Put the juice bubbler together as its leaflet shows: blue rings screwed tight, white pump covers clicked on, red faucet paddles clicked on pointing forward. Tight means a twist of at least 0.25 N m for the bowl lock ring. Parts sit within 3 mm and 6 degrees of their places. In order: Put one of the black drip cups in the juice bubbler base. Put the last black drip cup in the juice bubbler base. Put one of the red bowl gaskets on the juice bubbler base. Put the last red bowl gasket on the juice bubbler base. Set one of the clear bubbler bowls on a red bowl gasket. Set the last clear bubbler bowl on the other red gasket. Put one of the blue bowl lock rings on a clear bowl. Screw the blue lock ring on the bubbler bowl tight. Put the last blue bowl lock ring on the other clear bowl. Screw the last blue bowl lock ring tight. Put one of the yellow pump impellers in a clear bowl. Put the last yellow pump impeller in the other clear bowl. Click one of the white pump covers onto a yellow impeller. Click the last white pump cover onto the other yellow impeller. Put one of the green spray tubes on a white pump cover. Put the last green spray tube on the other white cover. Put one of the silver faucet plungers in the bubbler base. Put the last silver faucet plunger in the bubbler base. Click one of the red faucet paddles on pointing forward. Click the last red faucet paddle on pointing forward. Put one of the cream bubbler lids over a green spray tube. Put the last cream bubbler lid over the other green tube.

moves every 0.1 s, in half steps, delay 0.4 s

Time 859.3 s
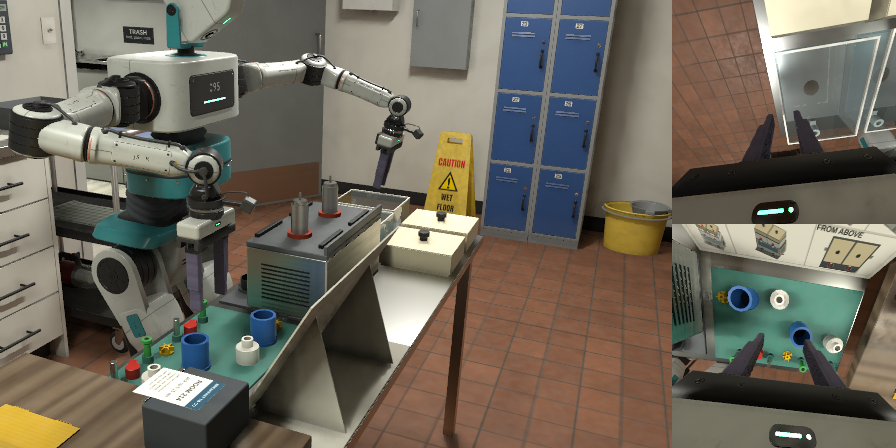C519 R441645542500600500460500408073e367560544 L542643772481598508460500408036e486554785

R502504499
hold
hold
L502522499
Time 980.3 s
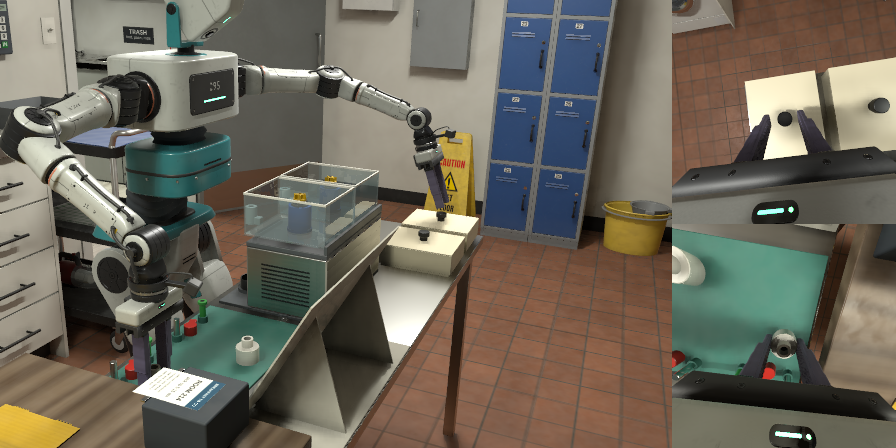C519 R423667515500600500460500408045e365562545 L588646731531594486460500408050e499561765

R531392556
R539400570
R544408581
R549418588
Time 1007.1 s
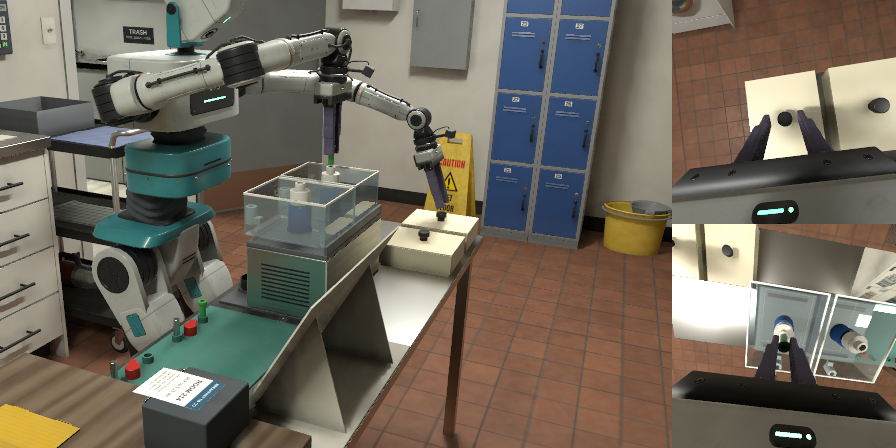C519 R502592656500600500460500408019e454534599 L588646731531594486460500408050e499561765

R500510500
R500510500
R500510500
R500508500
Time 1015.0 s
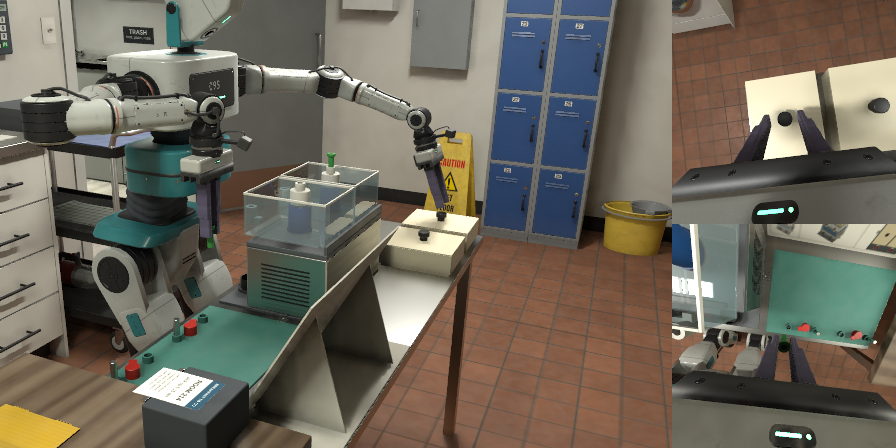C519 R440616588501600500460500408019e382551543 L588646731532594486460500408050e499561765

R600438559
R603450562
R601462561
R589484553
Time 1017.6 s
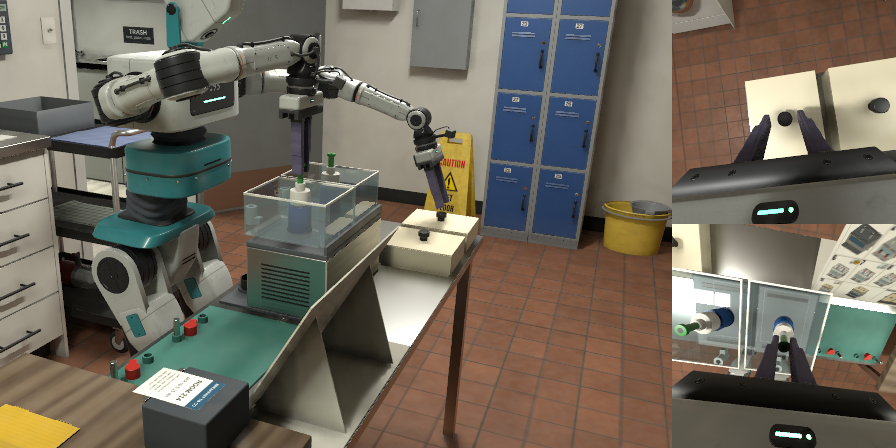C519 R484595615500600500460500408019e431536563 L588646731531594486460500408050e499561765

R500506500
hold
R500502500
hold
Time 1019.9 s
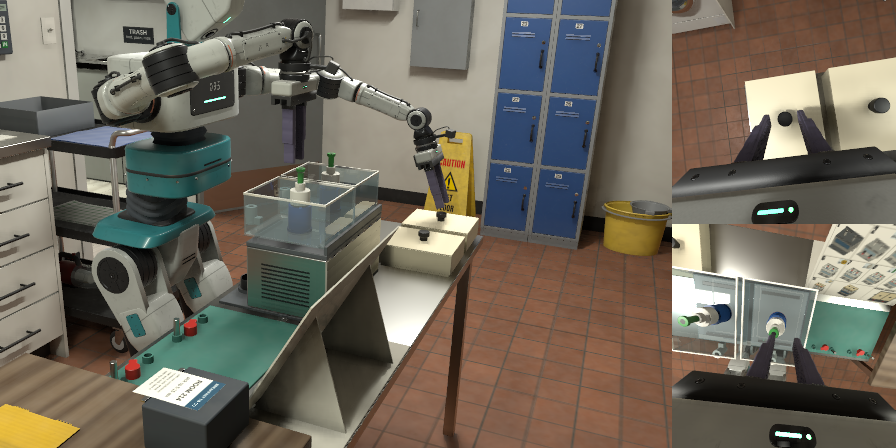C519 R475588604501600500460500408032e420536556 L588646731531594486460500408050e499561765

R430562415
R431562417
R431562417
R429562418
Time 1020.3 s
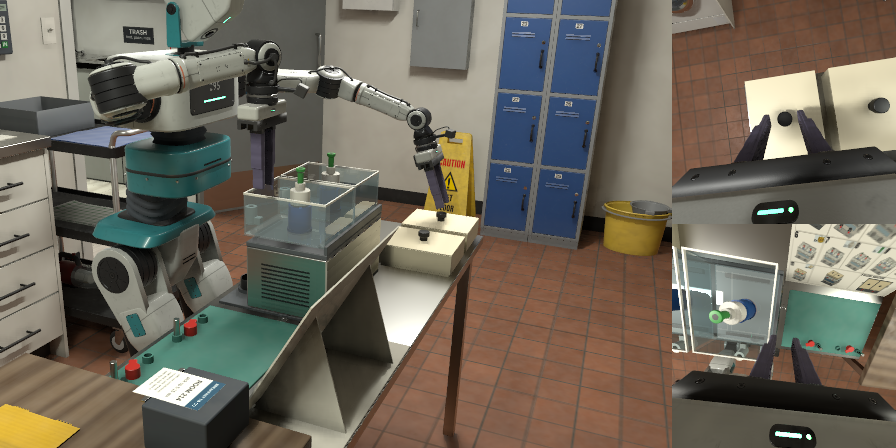C519 R460601586501600500460500408028e397545545 L588646731531594486460500408050e499561765

R428562416
R430562415
R431562417
R431562417
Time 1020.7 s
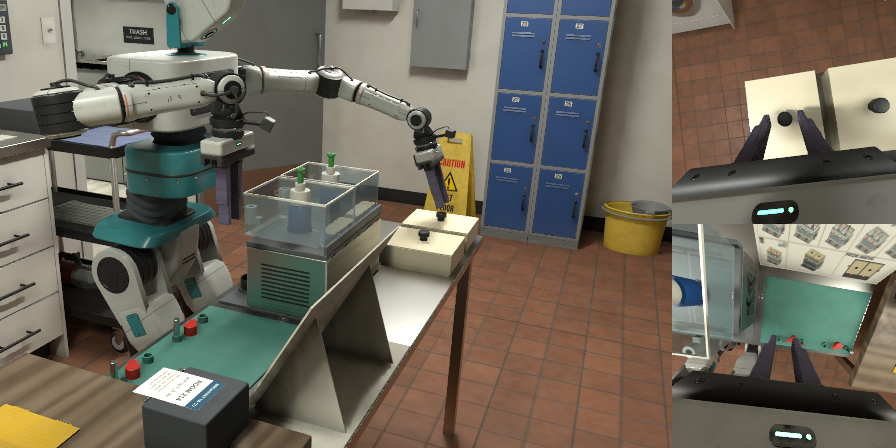C519 R444615567500600500460501408028e373554544 L588646731531594486460500408050e499561765

R430562415
R430562415
R431560417e459508522 Le499500498
R431560417
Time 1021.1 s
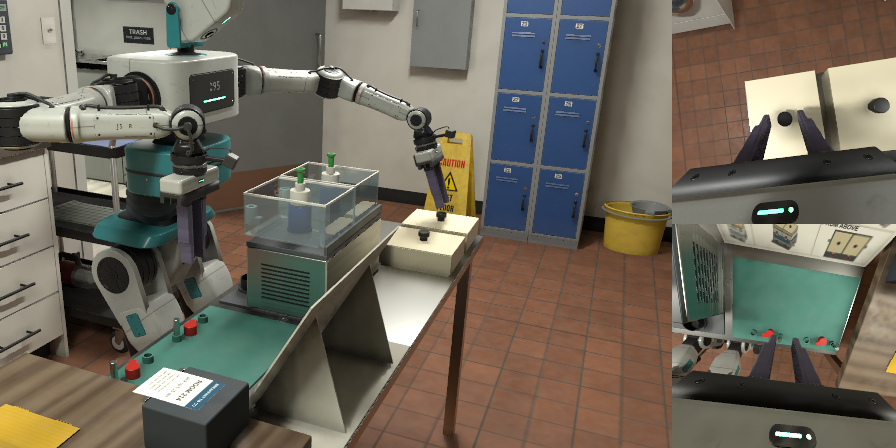C519 R431627551500600501460501408028e354558549 L588646731531594486460500408050e499561765

R435558421
R442556432
R459546452
R477534473
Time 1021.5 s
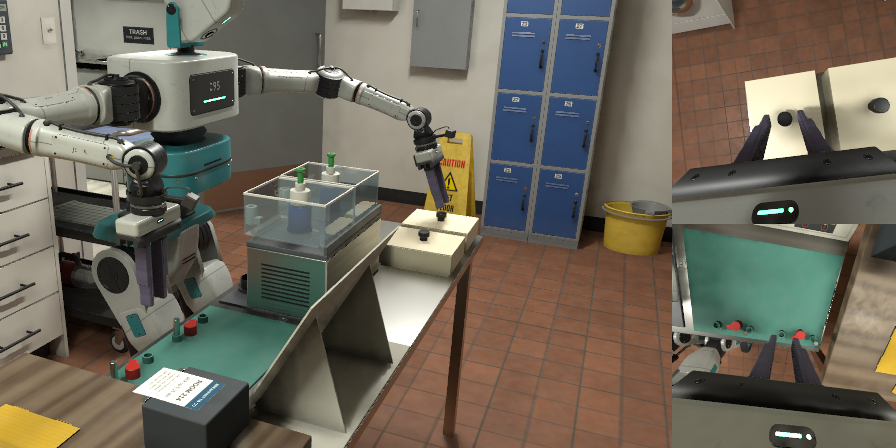C519 R414643530500600501460501408028e344559553 L588646731531594486460500408050e499561765

R491520489
R498510496
hold
hold
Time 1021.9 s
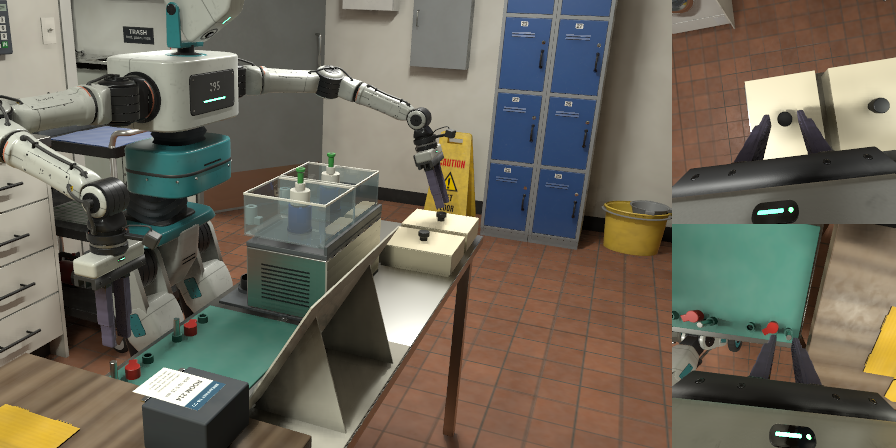C519 R404653519500600500460500408028e343559554 L588646731532594486460500408050e499561765

hold
R500518500
R500536500
R500536500
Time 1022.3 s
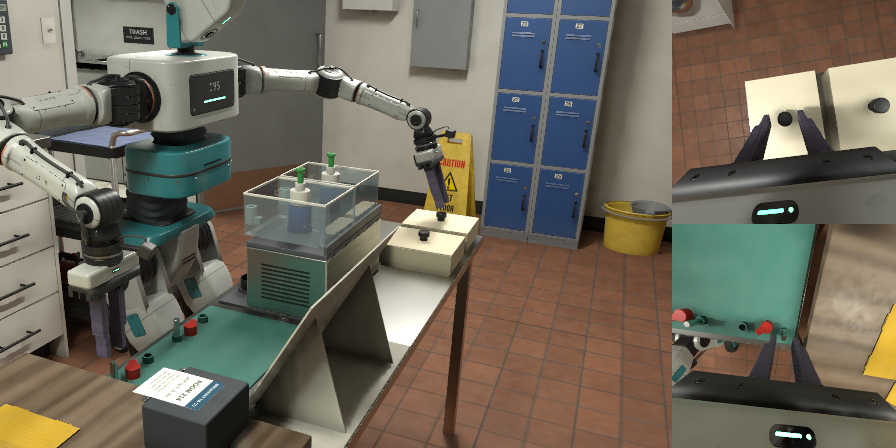C519 R404654518500600500460500408028e344559553 L588646731532594486460500408050e499561765

R500526500
R500516500
R500508500
hold
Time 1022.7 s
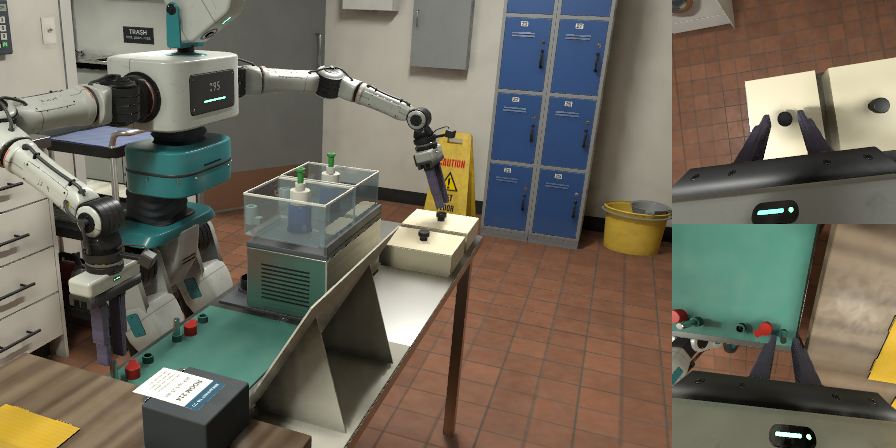C519 R404661518500600500460500408028e346559552 L588646731531594486460500408050e499561765

hold
R500500500500500500472
hold
hold
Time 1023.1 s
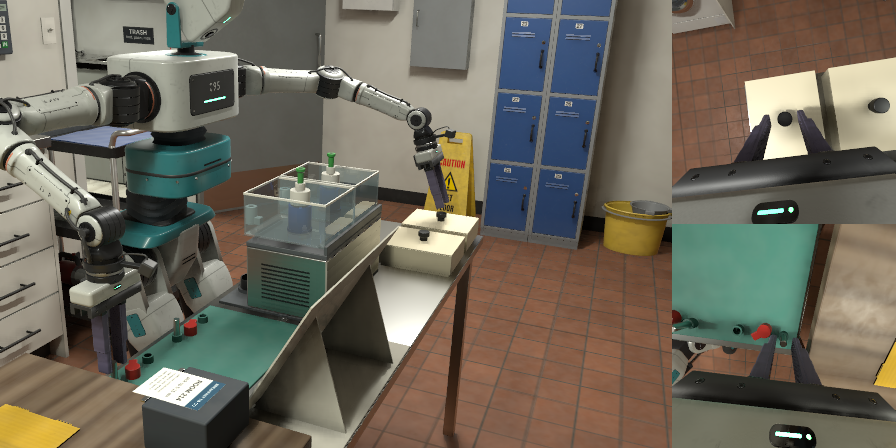C519 R404663518500600500460500408028e347559552 L588646731531594486460500408050e499561765

hold
hold
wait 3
R501474502
R502446505
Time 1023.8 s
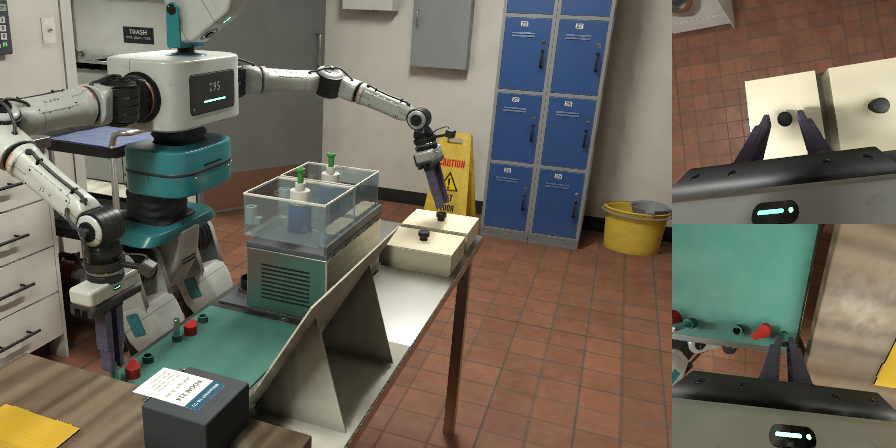C519 R404663518500600500460500408012e347559552 L588646731531594486460500408050e499561765

R510422524e471502519
R523410547e472504516
R532414569e481504512
R538426586e493506505
R544438596
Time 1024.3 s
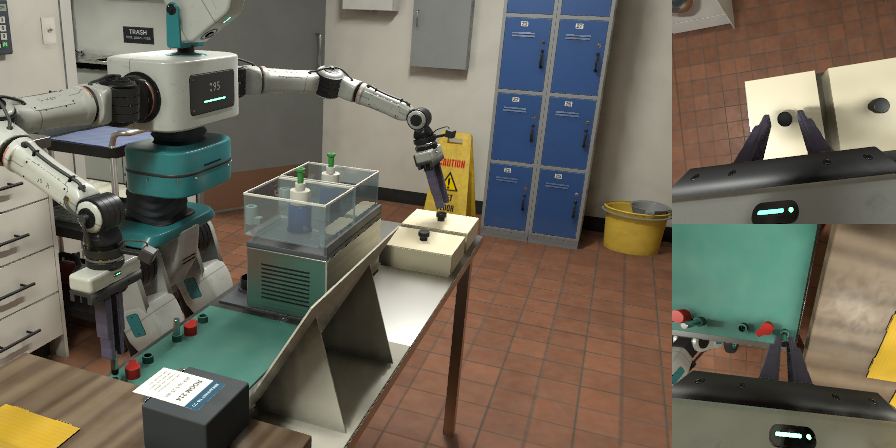C519 R406649522500600499460500408012e343559554 L588646731532594486460500408050e499561765

R547448602
R548454606
R548458606
R549462607
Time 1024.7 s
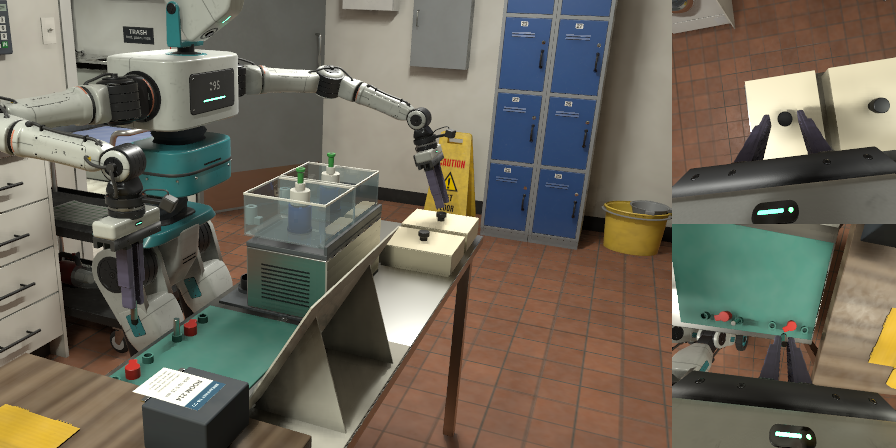C519 R413635538500600499460499408012e340560556 L588646731531594486460500408050e499561765

R550464609
R550464609
R550464609
R550462609
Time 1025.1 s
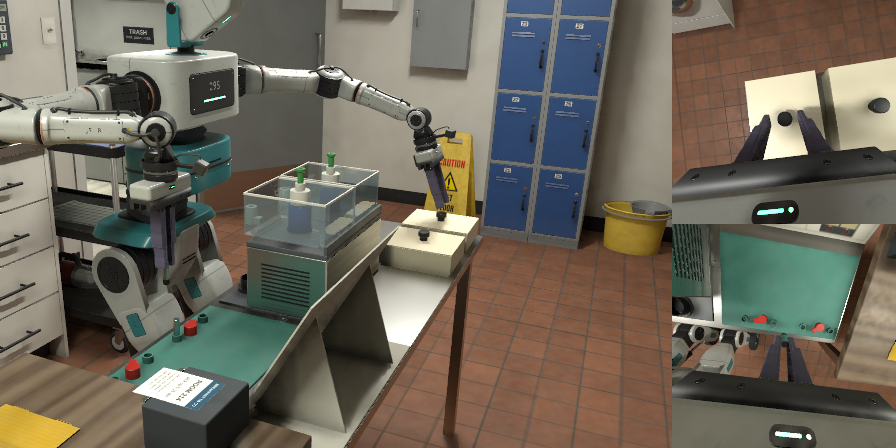C519 R423625561500600499460499408012e349558551 L588646731532594486460500408050e499561765

R549462607e626466484
R549464607
R551462607
R552462608
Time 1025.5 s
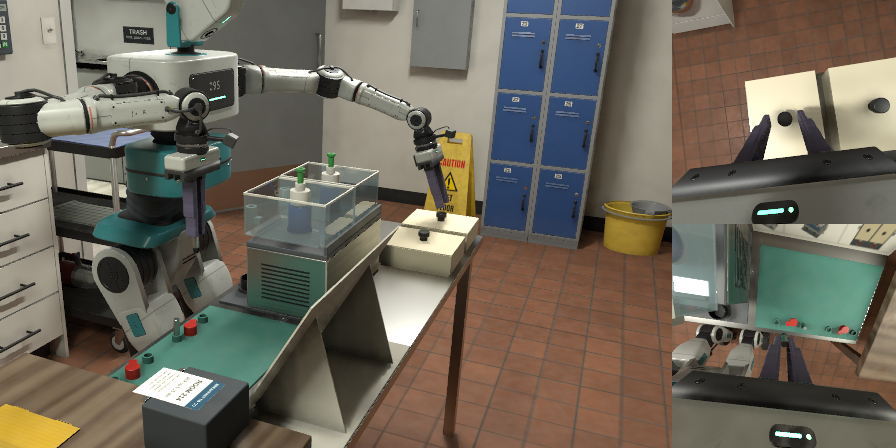C519 R435616587500600499460499408012e372555544 L588646731532594486460500408050e499561765

R550462609
R550464609
R550464609
R551464611e603456577
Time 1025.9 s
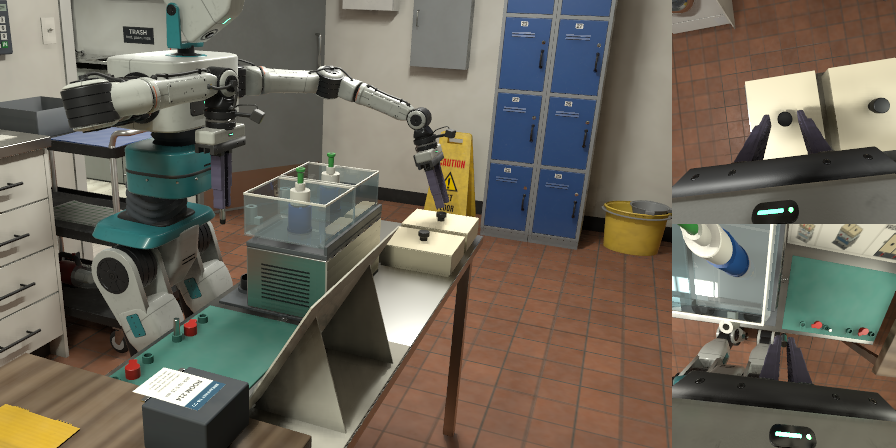C519 R446608610500600499460499408012e402546546 L588646731532594486460500408050e499561765

R551464611e592456586
R550468609
R553476610
R552488610
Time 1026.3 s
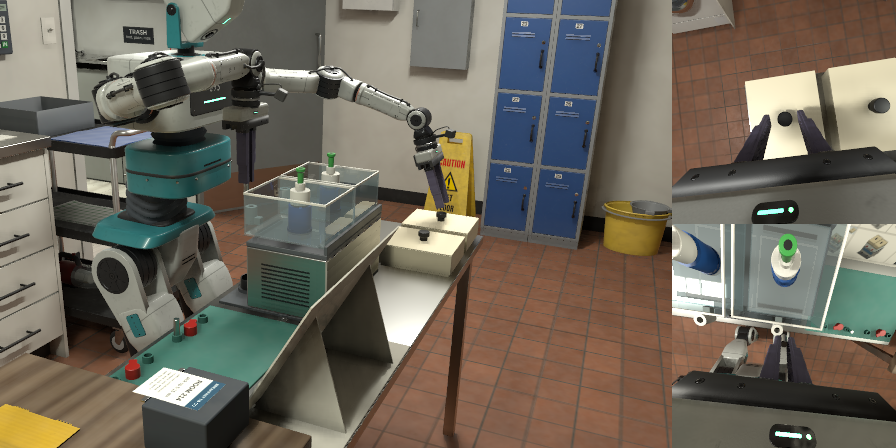C519 R457600634499600499460499408012e429536562 L588646731532594486460500408050e499561765

R550504605
R539528585
R528548560
R518550531e516516526
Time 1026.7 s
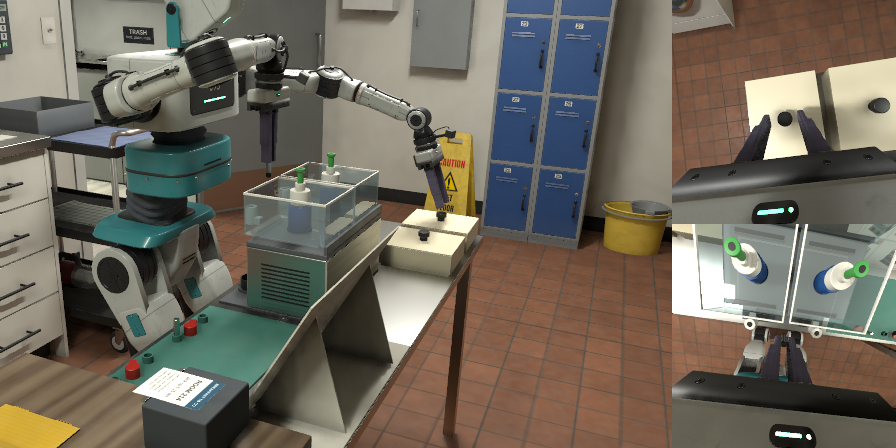C519 R466596655499600499460499408012e446531583 L588646731532594486460500408050e499561765

R508540509e507514506
R503524501e503512497
R500512500
hold
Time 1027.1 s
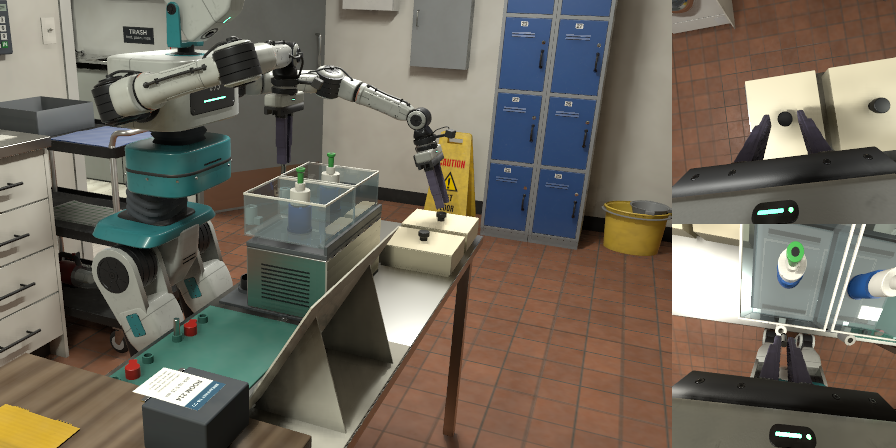C519 R473605669500600499460499408012e453534597 L588646731531594486460500408050e499561765

hold
hold
hold
hold
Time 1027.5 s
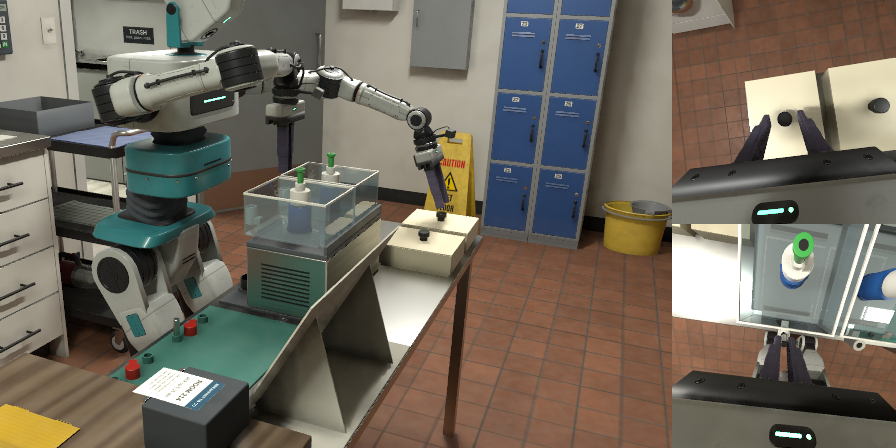C519 R473607669500600500460500408012e453535596 L588646731531594486460500408050e499561765

hold
R500502500
R500506500
R498508501
R498510501
R500510500
R500510500
R501510502
R501510502
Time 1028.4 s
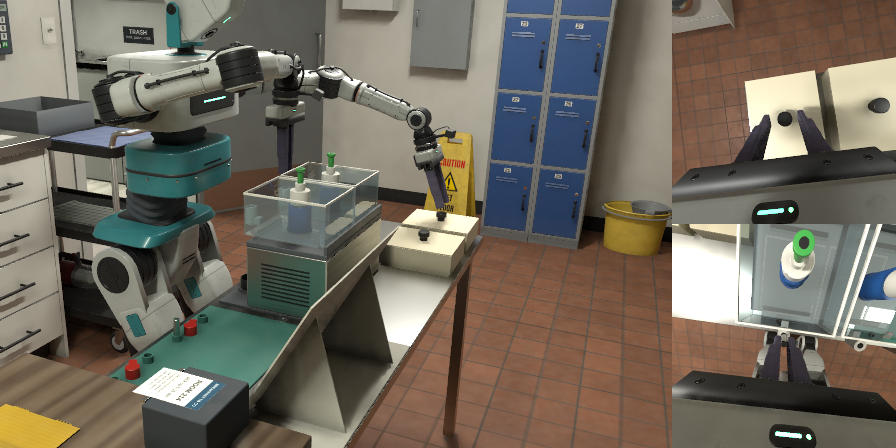C519 R472609669500600500460500408012e454536596 L588646731531594486460500408050e499561765

R500510500
R500510500
R500510500
R500510500
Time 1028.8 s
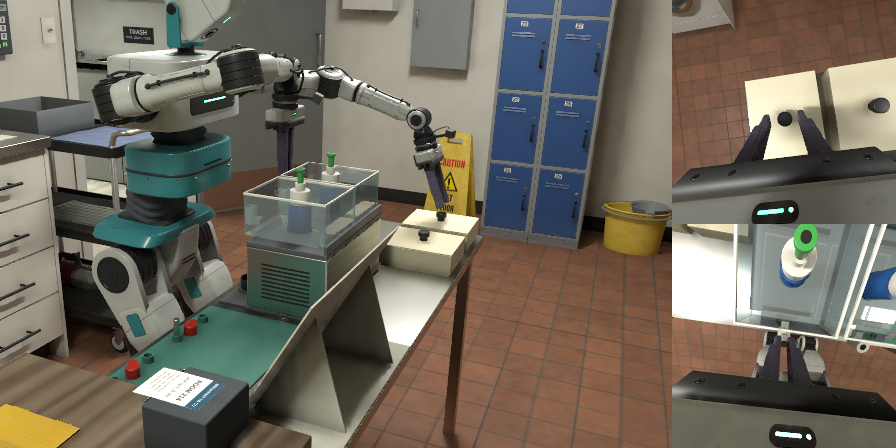C519 R472611669500600500460500408012e454537597 L588646731532594486460500408050e499561765

R500510500
R500510500
R500510500
R500510500
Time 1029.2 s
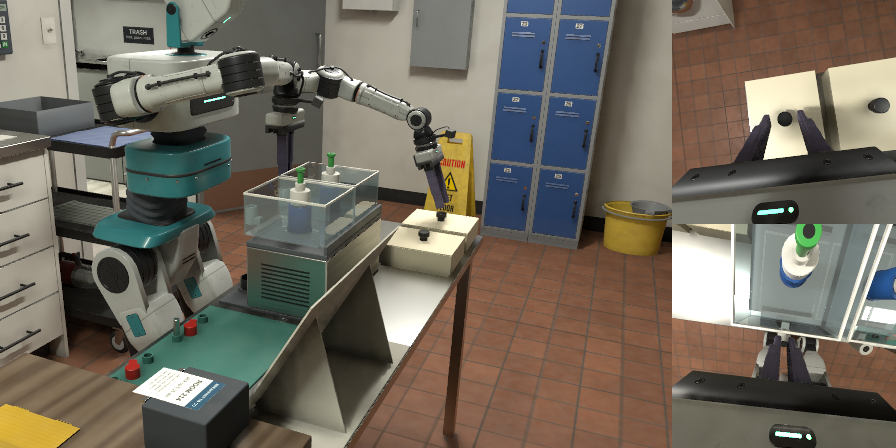C519 R472613669500600500460500408012e454538596 L588646731531594486460500408050e499561765

R500510500
R500510500
R500510500
R500508500
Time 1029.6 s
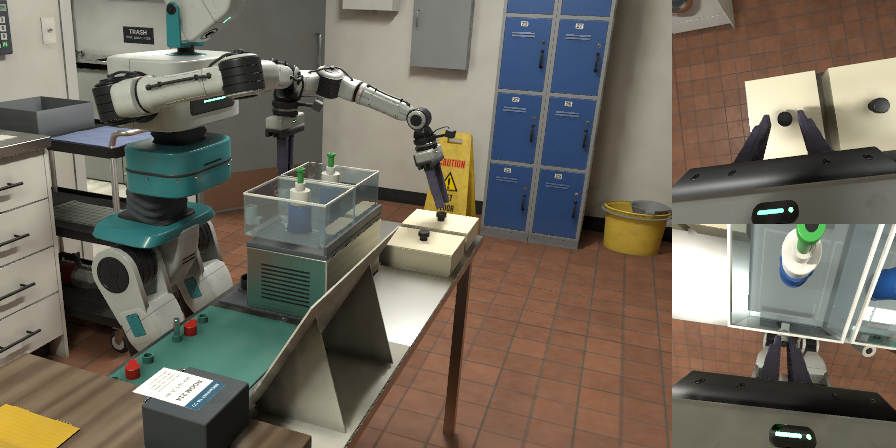C519 R472616669500600500460500408012e455540596 L588646731531594486460500408050e499561765

hold
hold
R500502500500500500515
R500502500500500500514
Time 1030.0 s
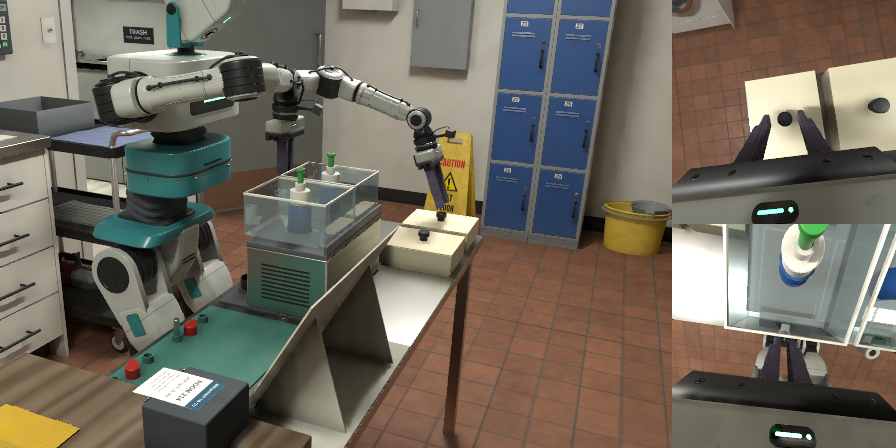C519 R472618669500600500460500408012e455541597 L588646731532594486460500408050e499561765

hold
hold
hold
hold
hold
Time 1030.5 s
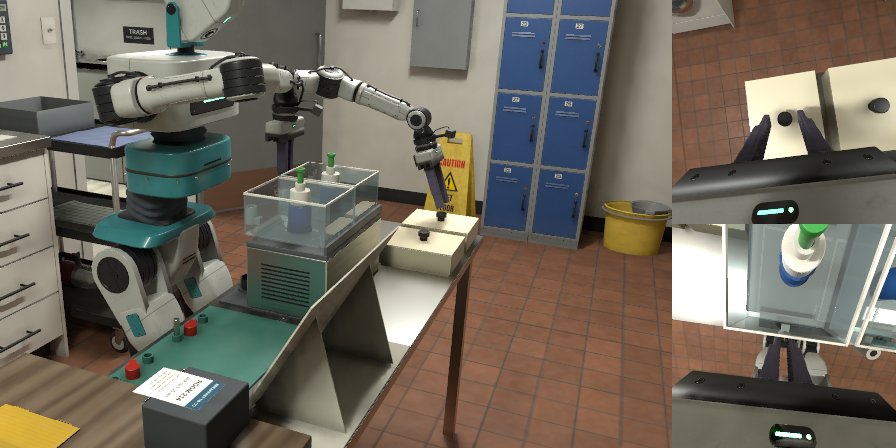C519 R472618669500600500460500408027e455541597 L588646731531594486460500408050e499561765

hold
R499472498
R498444495500500500503
R490432476
R479434452e470462456
R465458424
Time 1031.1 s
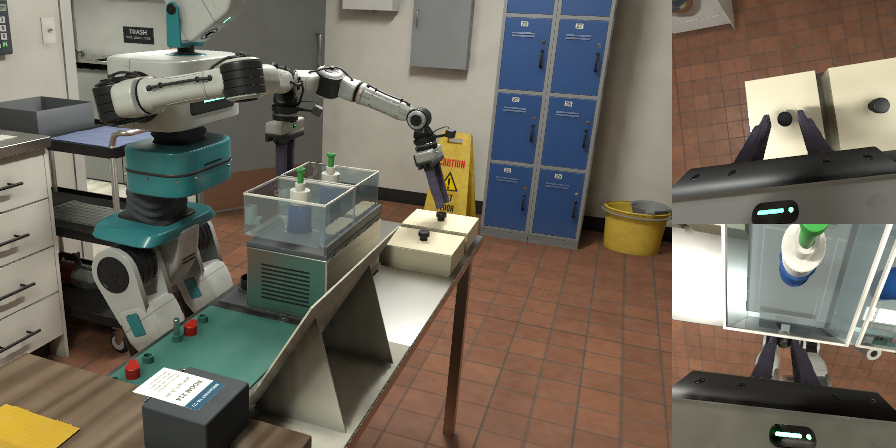C519 R472616669500600500460500408026e455540596 L588646731531594486460500408050e499561765

R454486400
R449510389
R448526390
R448538392
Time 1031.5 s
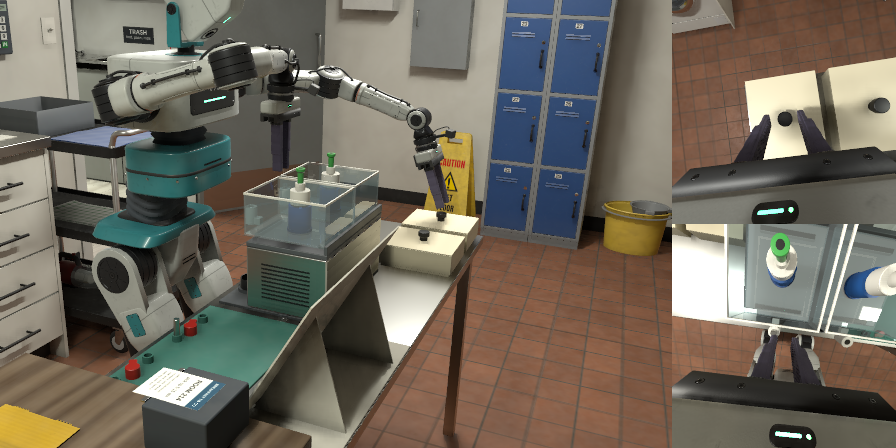C519 R466602656501600500460500408029e448533586 L588646731531594486460500408050e499561765

R448544392e407532412
R448548392e396534421
R450550395e390542432
R451554397e379544442
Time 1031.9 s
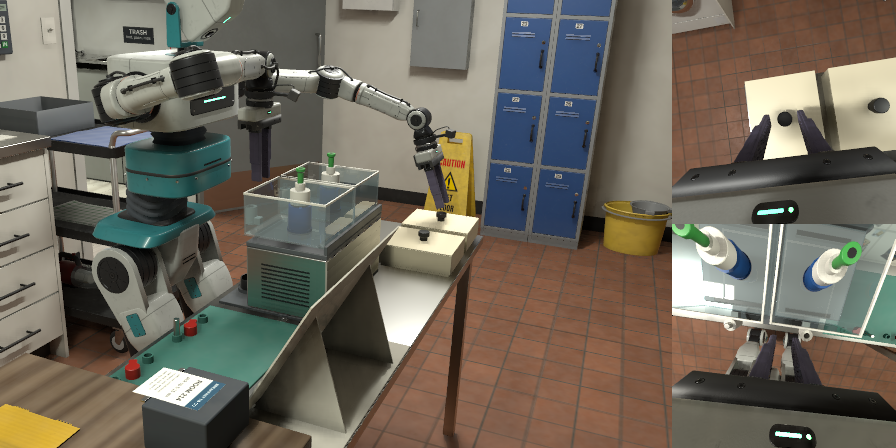C519 R455608632501600501460501408029e432538563 L588646731531594486460500408050e499561765

R452554394
R452554394
R450554395
R451554397
